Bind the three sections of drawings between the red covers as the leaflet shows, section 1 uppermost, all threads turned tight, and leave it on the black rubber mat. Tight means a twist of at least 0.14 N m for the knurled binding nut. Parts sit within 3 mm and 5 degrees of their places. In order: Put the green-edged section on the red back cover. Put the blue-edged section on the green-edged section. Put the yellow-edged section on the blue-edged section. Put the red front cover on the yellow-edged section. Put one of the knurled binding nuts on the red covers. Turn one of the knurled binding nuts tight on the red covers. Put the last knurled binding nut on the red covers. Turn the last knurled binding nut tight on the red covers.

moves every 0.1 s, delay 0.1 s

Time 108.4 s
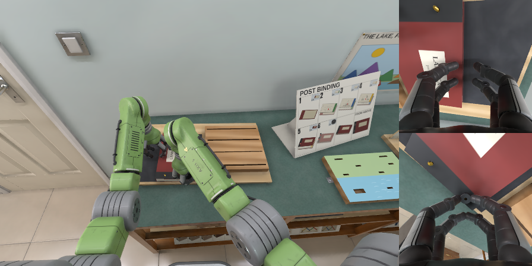C551 R488668328505600495572500570015t519486646i518516646m482505642r482495642e529607267 L454670358513599500401513501026t518522646i518479646m482478646r482521647e448624282

R494499496500551501500i500473487m500483492r500517491 Li500498501
R493499497500557501500t500517493i500474488m500484493r500516492 Li500498501
R492499498500557500500t500516493i500475489m500486493r500515493
R492499500500557500500t500515493i500477490m500487493r500513493
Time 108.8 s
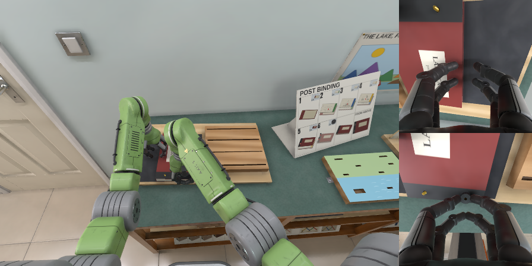C551 R485668327500600493600500501015t518485646i518516646m482505643r482495643e529612267 L454670358513599500401513501027t518522646i518478646m482478646r482521647e448624282

R492499502500558500500t500514495i500480492m500489495r500511495
R494499504500557500500t500512495i500482493m500491496r500510496 Li500498501
R495499505500557500500i500483493m500493496r500508496 Lm500501501
R496500506500558500500t500510496i500485494m500494497r500507497
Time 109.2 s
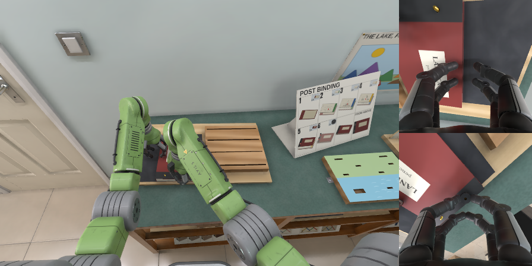C551 R482668328495600496565500424016t518485646i518516646m482506643r482494644e528617268 L454670358513599500401513501027t518522646i518478646m482478646r482521647e448624282

R498500507500557500500t500509496i500487495m500496498r500505497
R500499507500557500500t500509497r500504498 Lm500501500
R502499507500558500500i500488496
R503500507500558500500t500510496i500487495r500505498e499506502
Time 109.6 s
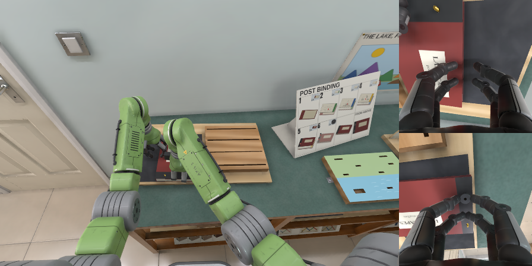C551 R481668332494600501483500401016t518484647i518516646m482506643r482494644e527622269 L454669358513599500401513501028t518522646i518478647m482478647r482521647e448624282

R505500506500557500500e499504502
R506499505500557500500t500509496i500488495m500496498
R507499503500558500500
R508500502500558500500
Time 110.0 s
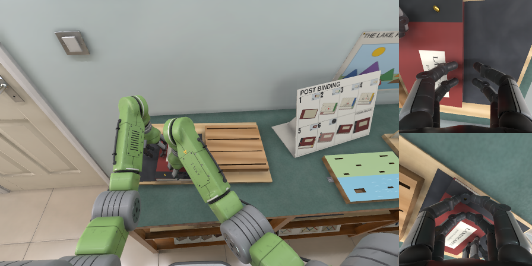C551 R483667335497600505413500450016t518484646i518516646m482506643r482494644e527624270 L454669358513599500401513501028t518522646i518478647m482478647r482521647e448623282

R509500500500557500500t501511496i500487495m500494498r500506497 Li500499500
R509499498500557500500i500485495m500493497r500507497
R508500497500557500500t500512495i499484494m500492496r500508496 Lm500500499
R507500495500557500500m500493497
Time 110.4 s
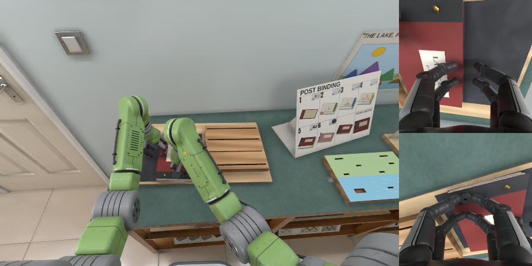C551 R487667335502600506406500534016t519485646i518516646m482506643r482494643e527627270 L454669358513599500401513501028t518522646i518478647m482478647r482521647e448623282

R507499493500558500500t500510496i499485494m500494497r500507497
R505500492500557500500e500500502
R504500492499556500500i499486495m500495498r500506498e500498502
R502499492499549500500e500500502
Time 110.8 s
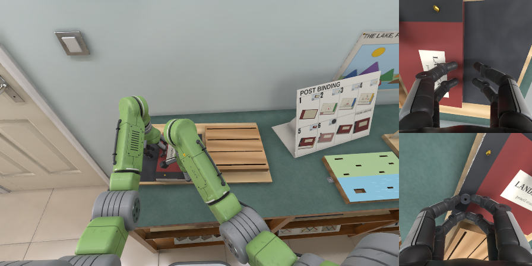C551 R489668333506600502466500594016t518485646i518516646m482506643r482494643e527629270 L454669357513599500401513501028t518522646i518477646m482478646r482521647e448623282

R501500493500541500500i499486495e500501501 Li500500501m500500501
R500500495500530500500i499486495
R500499496500519500500t500509497i499487495m500496498r500505498
R500499498500509500500i499487495r500504498
